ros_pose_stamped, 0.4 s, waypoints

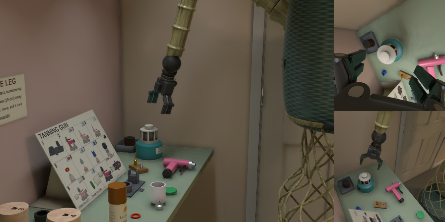R 689 -486 250, 29 -12 -95, -61 74 -28, 111. Camera 471 1517 658, 9 -97 -21, -100 -9 0
pose: {position: {x: 0.6891, y: -0.4865, z: 0.2497}, orientation: {x: -0.344, y: 0.925, z: -0.108, w: 0.115}}
gripper: {position: 0.1114}

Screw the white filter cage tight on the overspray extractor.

pose: {position: {x: 0.6843, y: -0.4840, z: 0.2506}, orientation: {x: -0.344, y: 0.923, z: -0.117, w: 0.127}}
gripper: {position: 0.1120}
